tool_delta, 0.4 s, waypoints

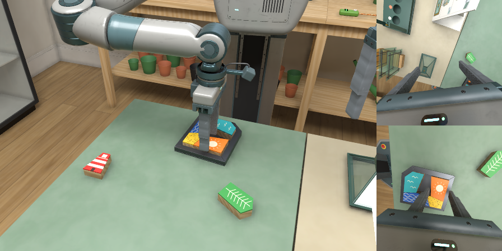R 51 519 662, 0 100 0, -34 0 -94, 63. L 332 279 435, 0 100 0, -100 0 -10, 128. Camera 564, 0 59 81, 100 0 0

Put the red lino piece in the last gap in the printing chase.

R430547473500500499530
